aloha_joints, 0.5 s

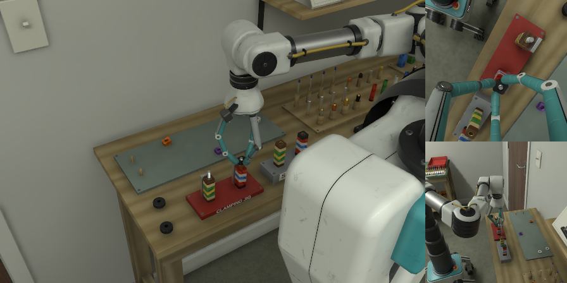R joints 71 59 -82 129 79 -90 78, 443 -224 97, -5 0 -100, 99 -15 -5, 16, tips 0 -8 199, 15 8 200, -16 8 200. Torso joints 419. Camera -102 308 748, 61 -49 -62, -63 -78 -1
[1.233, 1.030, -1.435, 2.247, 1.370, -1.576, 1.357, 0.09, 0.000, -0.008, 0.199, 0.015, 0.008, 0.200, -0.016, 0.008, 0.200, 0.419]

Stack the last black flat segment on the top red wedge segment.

[1.219, 1.031, -1.473, 2.235, 1.329, -1.530, 1.351, 0.01, 0.000, -0.008, 0.199, 0.011, 0.007, 0.198, -0.011, 0.008, 0.198, 0.419]
